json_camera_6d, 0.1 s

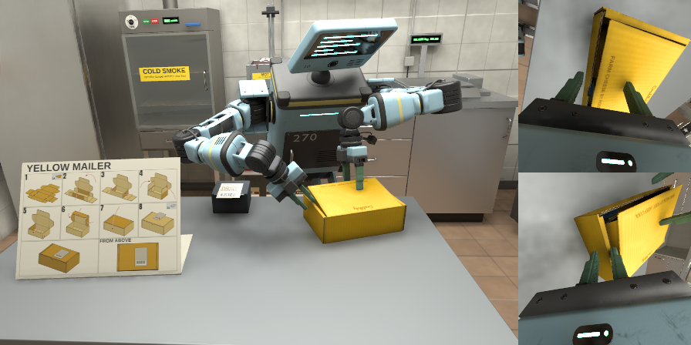R 144 88 1099, 67 64 38, 72 -68 -12, 22. L 298 37 1165, 8 99 14, 22 12 -97, 73. Base. Camera 583, -4 -93 -37
{"right": {"position": [0.144, 0.088, 1.099], "rotation": [-0.183, -0.351, 0.918, 0.719, -0.685, -0.118], "gripper": 0.022}, "left": {"position": [0.298, 0.037, 1.165], "rotation": [0.972, -0.109, 0.209, 0.221, 0.120, -0.968], "gripper": 0.073}, "base": [0.000, 0.000, 0.000]}

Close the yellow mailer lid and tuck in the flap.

{"right": {"position": [0.143, 0.097, 1.100], "rotation": [-0.182, -0.359, 0.916, 0.731, -0.672, -0.118], "gripper": 0.020}, "left": {"position": [0.298, 0.043, 1.165], "rotation": [0.974, -0.111, 0.199, 0.216, 0.181, -0.959], "gripper": 0.072}, "base": [0.000, 0.000, 0.000]}
